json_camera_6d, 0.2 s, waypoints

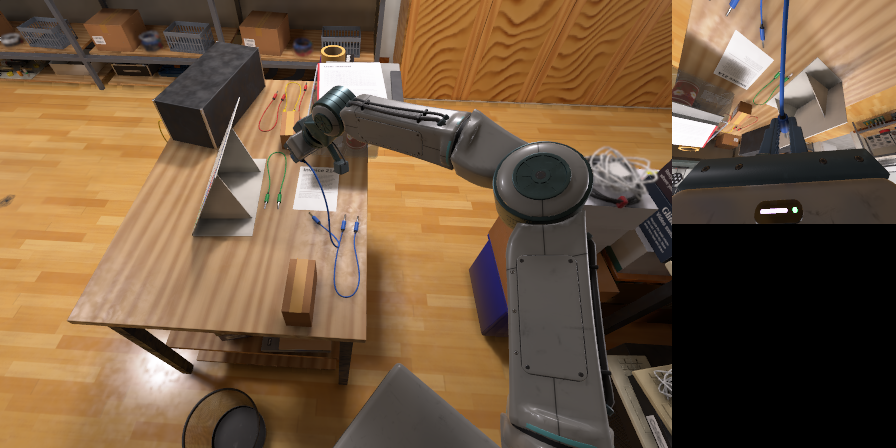R -90 -168 797, -40 16 90, -72 56 -42, 13. Base. Head 42 53. Camera 1610, 0 -60 -80
{"arm": {"position": [-0.090, -0.168, 0.797], "rotation": [0.569, 0.815, 0.113, -0.717, 0.559, -0.417], "gripper": 0.013}, "base": [0.000, 0.000, 0.000], "head": [0.725, 0.931]}

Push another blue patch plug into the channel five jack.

{"arm": {"position": [-0.085, -0.195, 0.753], "rotation": [0.508, 0.850, 0.138, -0.765, 0.519, -0.382], "gripper": 0.000}, "base": [0.000, 0.000, 0.000], "head": [0.725, 0.931]}
